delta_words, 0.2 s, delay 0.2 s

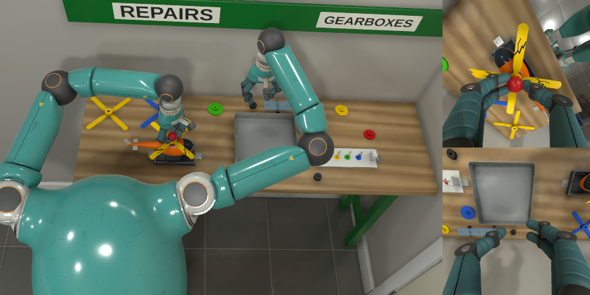R 193 1141 884, 0 100 0, -100 0 -9, 33, tips 0 -26 145, 12 25 146, -12 25 146. L -66 1223 784, 0 100 0, -60 1 -80, 17, tips 0 17 144, 12 -17 145, -12 -17 146. Base. Camera 1342, 6 85 52, 100 -7 0

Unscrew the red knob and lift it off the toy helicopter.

R right 0 open 1t500500500i500500500m500500500 L right 2 up 1 away 1 ccw 50 close 15t500473486i500522491m500522490 B500500500
